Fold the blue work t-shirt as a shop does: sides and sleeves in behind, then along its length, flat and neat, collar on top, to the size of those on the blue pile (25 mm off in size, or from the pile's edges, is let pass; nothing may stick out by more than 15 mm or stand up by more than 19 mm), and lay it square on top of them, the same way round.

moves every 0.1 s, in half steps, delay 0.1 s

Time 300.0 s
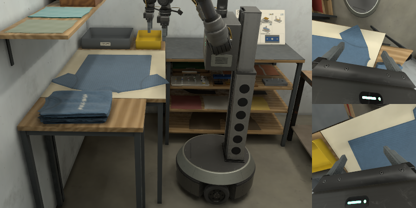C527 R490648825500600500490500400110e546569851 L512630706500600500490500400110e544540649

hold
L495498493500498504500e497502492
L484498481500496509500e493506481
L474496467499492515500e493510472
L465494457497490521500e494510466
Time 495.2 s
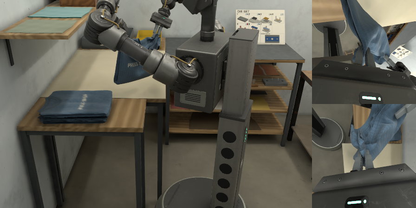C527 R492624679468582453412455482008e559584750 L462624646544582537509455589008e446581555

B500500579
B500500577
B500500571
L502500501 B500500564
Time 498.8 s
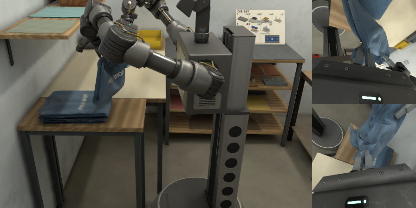C527 R459624641490582444428455447008e495584735 L446624598524582552471455585008e466581511

hold
hold
hold
hold
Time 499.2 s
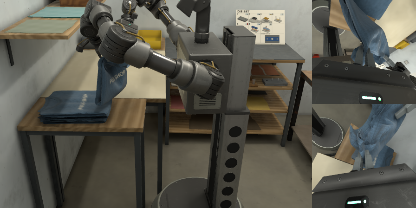C527 R459624641490582444428455447008e495584735 L446624598524582552471455585008e466581511

hold
hold
hold
hold
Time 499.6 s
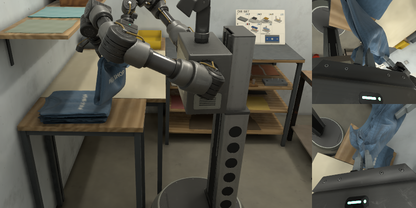C527 R459624641490582444428455447008e495584735 L446624598524582552471455585008e466581511

hold
hold
hold
hold
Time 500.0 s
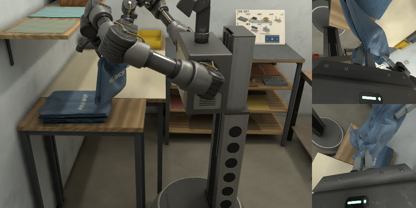C527 R459624641490582444428455447008e495584735 L446624598524582552471455585008e466581511

hold
hold
hold
hold
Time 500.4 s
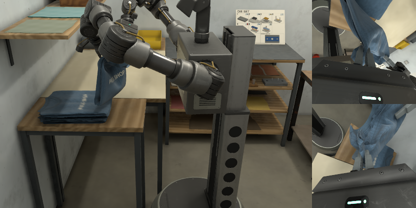C527 R459624641490582444428455447008e495584735 L446624598524582552471455585008e466581511

hold
R499498502498500499500 L502498501501494498500
R498498504496502500500 L504498502502490496500
R496498505492504498500 L504498502503486493500
R495498506492504498500 L503496504506484492500
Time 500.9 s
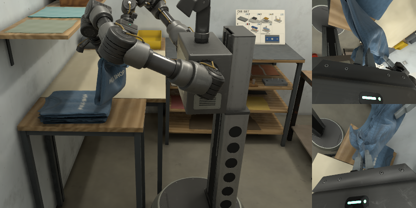C527 R459624641490581442427455449008e496586737 L446624599523581553467455583008e466583509

R495496506491504496500 L503496504506482492500
R495496506491502496500 L505496504507482490500
R494496508490504493500 L506496505507480490500
R494496508490504493500 L506496505506480487500
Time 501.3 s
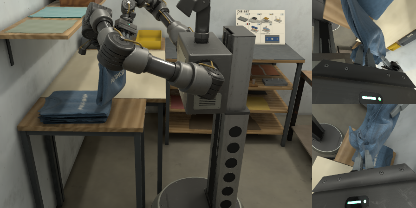C527 R458624643491577437424454454008e498590739 L447624600522577560455454576008e464588505

R494496508488504492500 L506496505506478487500
R493496510488504492500 L506496505509478486500
R493496510486506491500 L505496504509476486500
R491496509486506491500 L505496504510476485500
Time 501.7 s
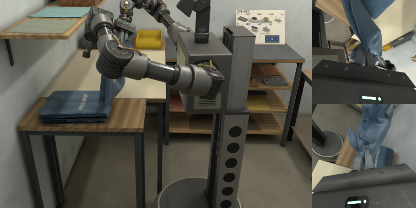C527 R456623645493573432420455460008e499594742 L448623601519573566440455566008e463594501

R491496509486506489500 L505496507510476485500
R491496509486506489500 L505494507511476486500
R492496507486506489500 L504496506512476484500
R490498506486506487500 L502498505512476484500
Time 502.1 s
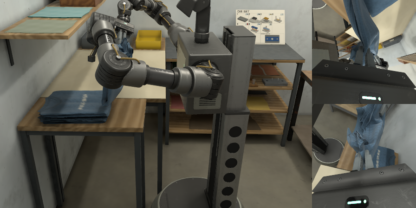C527 R455622646495566425415458468008e501599744 L449622602514566574426458552008e463601497

R490498506485506486500 L502498505512476484500
R489498508485506484500 L502498505513478482500
R489498508485508484500 L501498507513478482500
R488498507484508483500 L499498506513480482500
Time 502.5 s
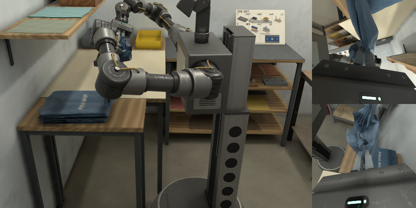C527 R453622648499558419410464475008e502603746 L450622604510558581414464536008e463609493

R488500506484508483500 L498500504513480482500
R488500506485508484500 L496500503513482482500
R489502504485508484500 L496500505513482482500
R489502504486508482500 L496500505513484482500
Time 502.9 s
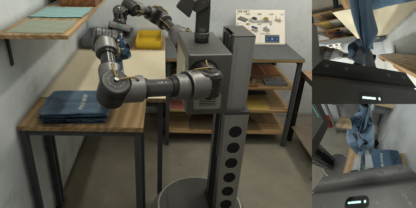C527 R450622649500550413405472484008e503608748 L449622605505550587406472522008e463616491

R488502503486506482500 L496502503515484483500
R488500503486506482500 L495502502514486485500
R488502501488506483500 L493502501514486485500
R490502502488506483500 L492502503512488484500
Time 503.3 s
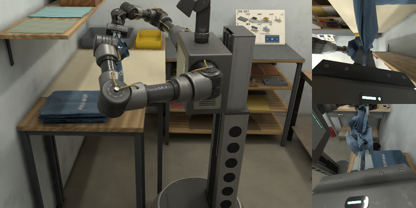C527 R448622650502541409402482490008e503611748 L448622605502541591402482510008e463623489

R489502504487506485500 L494502504512488484500
R489502504487506485500 L495502502511490486500
R492502503489506486500 L495502502511490486500
R493502501492504485500 L496502500511492487500
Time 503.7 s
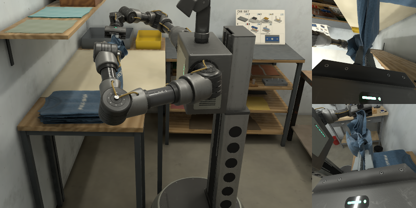C527 R446623650503533406400492495008e504614749 L447623606499533594400492501008e464630488

R493500501493504488500 L496502500511492487500
R493500501492502489500 L496500500508494488500
R495500502494502490500 L495500502507494490500
R495502502494502490500 L496500503506496492500
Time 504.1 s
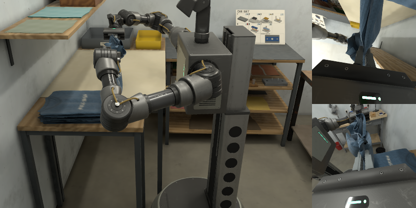C527 R444623651503528404400500497008e503616749 L446623606497528596400500496008e465634487

hold
hold
hold
hold
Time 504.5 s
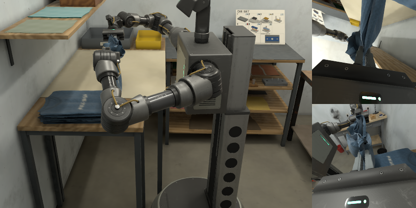C527 R443624651503526403400503497008e503616749 L445623606496526597400503495008e465635487

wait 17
R498500499500502496500 L496502498502498496500
R494502499499502493500 L494504499503496495500
R489504499499502493500 L489506499502496492500
R489506499499502493500 L489506499502496492500e501500498
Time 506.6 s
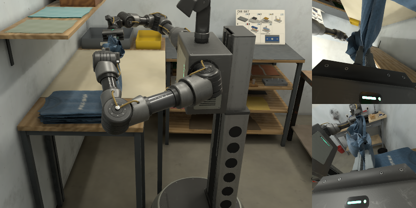C527 R442624651503525403400506498008e503616749 L444624606495525597400506494008e465636487

R489506499498504490500 L489506499503496490500
R489506499498504490500 L489506499503496490500
R487506498498504490500e495496497 L487506498503496488500
R485510499497504488500 L483508498503496488500
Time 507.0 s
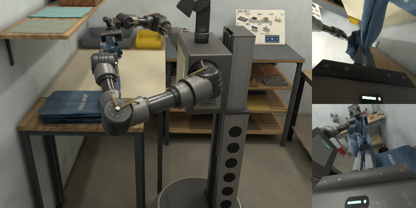C527 R440625651503524403401512500008e501617748 L442625606495524597401512492008e465638487

R483512498498506486500 L483510498504496487500
R480512499498506486500 L483512498502496486500
R480512499498506486500 L480514499502494486500
R480514499498504486500 L479514499502494486500
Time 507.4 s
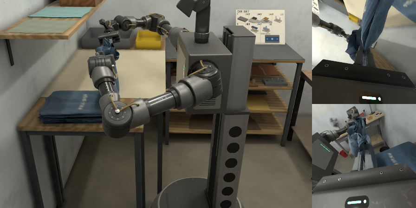C527 R436628651501522403402522504008e499617747 L438628606494522597403522489008e465640487

R479516499499504484500 L479516499503494484500
R477518498500506482500 L477518498504494482500
R474520499498506481500 L474520499502494481500
R472522498498506481500 L470522497502494481500
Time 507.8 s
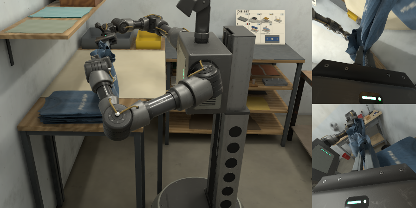C527 R431631650501521402406533506008e496619746 L433632606493521598407533487008e465644488

R470526499501506480500 L470524499502494481500
R468528498501508479500 L468530498501492479500
R465530499501508479500 L465530499501492479500
R465530499500508478500 L465532499500492478500
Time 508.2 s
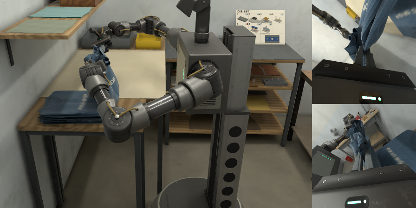C527 R425637650499521402412546511008e491620743 L427637606492521597413546483008e465647490

R463532498501508476500 L465534499500492478500
R463534498502508477500 L463536498501490476500
R461536497502510477500 L461536497501490476500
R461536497502510477500 L460534496501490476500
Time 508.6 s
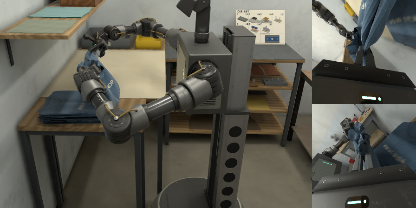C527 R417644650498522403421559515008e486623740 L419644605490522597422559478008e465650493

R461536499502510477500 L459534498498492477500
R461536499504508478500 L459536498498492477500
R459536498504508478500 L461534499500490478500
R459534498504510478500 L461536497500490478500
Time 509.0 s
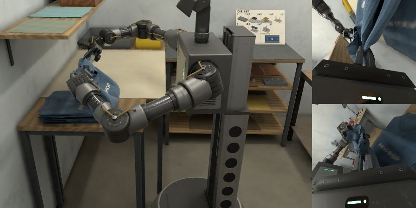C527 R409651649496525403432570521008e480625736 L411651605488525596434570474008e463651497

R461532497504510478500 L461534497498490477500
R462530500503510479500 L461532497497492479500
R463530498503508479500 L462530500499492479500
R463530498504508482500 L463530498498492481500
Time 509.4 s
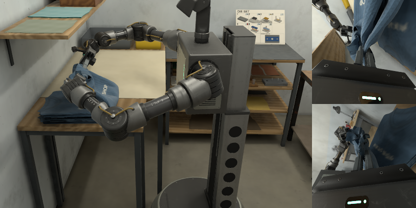C527 R402658649494528404444579526007e474627731 L403658605487528595446579470008e462651501

R466528497504508482500 L465528499498492481500
R468526498504508482500 L466524497497490483500
R470524499503508484500 L470522499497492483500
R470522499502508486500 L471522500498492486500
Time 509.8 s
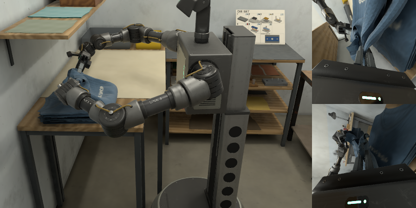C527 R395663649493531405456584531007e469628725 L396663605485531594458584466008e460650506

R471522500504508487500 L472522498498494486500
R473520500504506487500 L474522499498494486500
R477518498503506488500 L475518497497494488500
R477518498503506490500 L477518498498494490500
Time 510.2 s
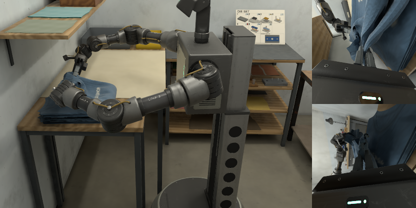C527 R389667649492534406464587534007e465629720 L391668604485533593467587463008e458648511

R479516499503506490500 L479516499498494490500
R479514499503506490500 L480516499498494490500
R481514498502506492500 L480514499498494490500
R483512498502504492500 L481512498498494490500
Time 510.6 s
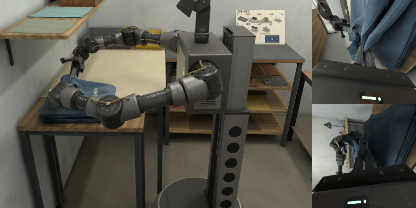C527 R385671648490535407471588537007e462630716 L387671604484535592474588461008e457646515

R485512499502504492500 L483510498499496493500
R485510499503504495500 L487510500498496495500
R487510498503504495500 L487510498498496495500
R488508501503504495500 L489508499498496495500
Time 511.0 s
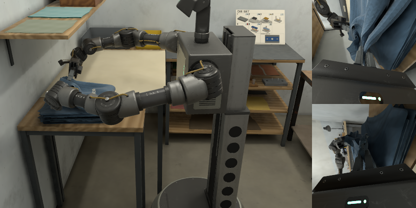C527 R382673648490537408476589539007e459630712 L384673604483537591479589460008e456644519

L494504499500498496500
hold
hold
hold
hold
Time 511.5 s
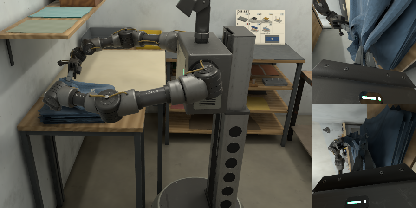C527 R381674648489538408478589539007e459630711 L383674604483537591481589460008e455643520

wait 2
R496502498499500497500 L496502500499498497500
R492504498499502493500 L493504501501498494500
R489506499500504491500 L491506500500498491500
R488508501501504489500 L489508499501496489500
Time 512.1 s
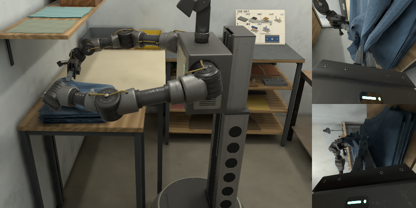C527 R380674648490538408481590539007e458631709 L382674604483538591484590460008e455642523

R487510498501504489500 L487510500499496488500
R486510498501504489500 L487512500499496488500
R485512499502504487500 L485512499500496487500e495478542
R487514500502504487500 L487514500500494487500e497484543
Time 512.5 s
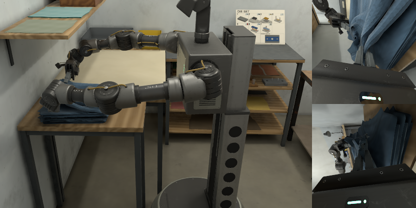C527 R377677648491539408489591540007e455632703 L379677604484539591492591459008e454638530

R487514498502504487500 L486514498500494487500e498486546
R489514499500506487500 L489516499502494487500e500494547
R491516500500506487500 L489516499502496487500
R492518498499504488500 L491516500501496489500
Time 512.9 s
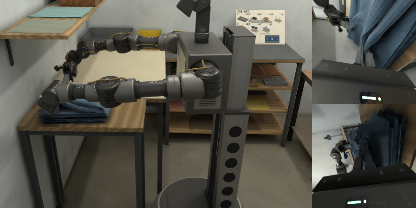C527 R375680648491540409498591540007e452634697 L377680604485540590501592460008e454637539

R494518499498502490500 L493516501501496489500
R496518498500504491500 L496518500503496490500
R498516499500504491500 L496518498502496492500
R498514499500502491500 L496516498502496492500
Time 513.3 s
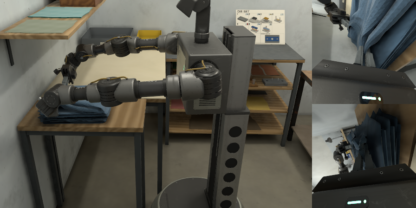C527 R374683648492540409505592540007e451637692 L376683604485540590508592461008e454639542

R498514499499502493500 L497512501
R496510498499502493500 L498512499501498494500
R498506499
L500502500501500498500
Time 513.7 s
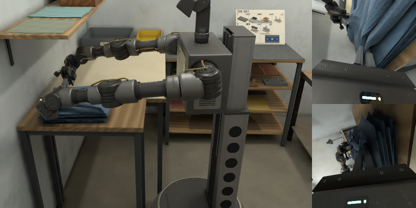C527 R373685648493540409509592539007e450640687 L375685604486540591512591461007e455641543

hold
hold
hold
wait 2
R498500499 L497502501
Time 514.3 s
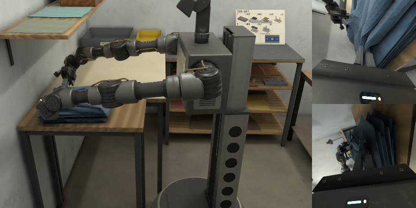C527 R374685648493540408509592539007e450640688 L375685604486540591511592462007e455641543

hold
hold
L500500500
hold
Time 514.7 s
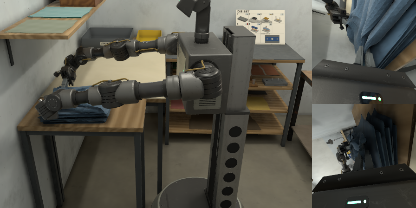C527 R373685648493540408509592539007e450641687 L375686604486540591511592462007e455642543

hold
hold
hold
R501496498501500503506 L502498501499500502510
R502494496500498504511 L501494503500502504500
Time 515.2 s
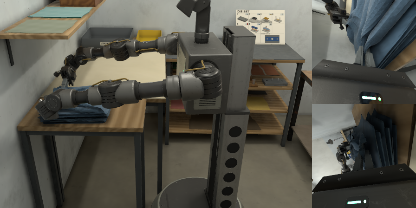C527 R373685648493540409508592539007e450640688 L375685604486540591511592462007e455641543

R502494496499498506500 L501494503502502505500
R502498496498496508507 L501498503501504507506
R501498498497498510500 L501500503501502507500
R501498498496498509505 L501498503502502510506
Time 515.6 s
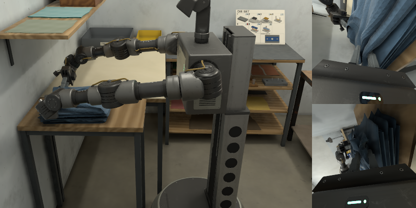C527 R374685647493538408502592538023e450639690 L375685604486538591506592462022e455641542

R502496501497500507500 L501496498503500508500e499500479
R501498503496500505500 L502498496504500506500
R499498506494502504500 L499498493505500504500
R501500507 L502500492505498503497
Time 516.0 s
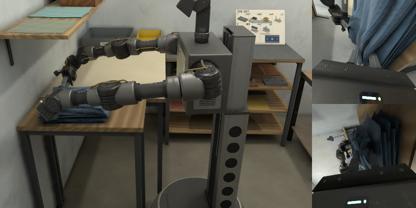C527 R374684648491535407499594535028e451640692 L375684604484535592501594465028e454642539

R501500507 L501500494504498502490
L500500496500500500490
L501500498500500500505
L500498500500500500510
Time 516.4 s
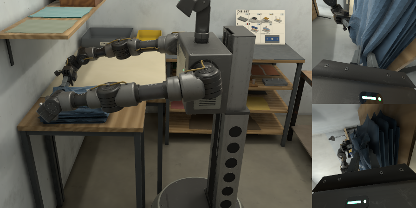C527 R374684648490534407498594535028e451641692 L375684603483534593501594466018e454642537

hold
L500500500
hold
hold
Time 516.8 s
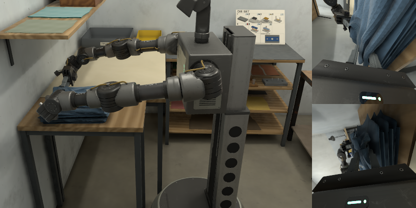C527 R374684649490534407499594535028e451641692 L375684603483534593501594466028e454642537

hold
hold
R500500504497502501496 L502502496502500501496
R500502509496502500500 L503504490504498500494
R500504513496502500497 L501504485504498500500
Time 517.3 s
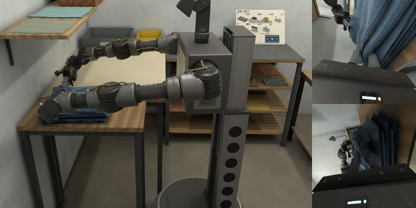C527 R374684650489533406499594533024e452641693 L376685602483532593501594467022e454643536

R499502515496502500500 L500502482504498502497
R498500517495502502500 L501500480504498502490
R500500518493502501500 L502498483506496501500
R499500515 L501500480506496501509
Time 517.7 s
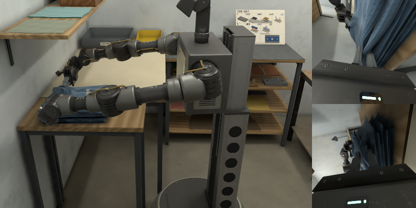C527 R374685653488529405499595530021e452644693 L376685599481529594501595470013e455645531

R499500515496502500500 L502500481
R500500509497502501500 L500498487504500502500
L500498496502500501500
hold
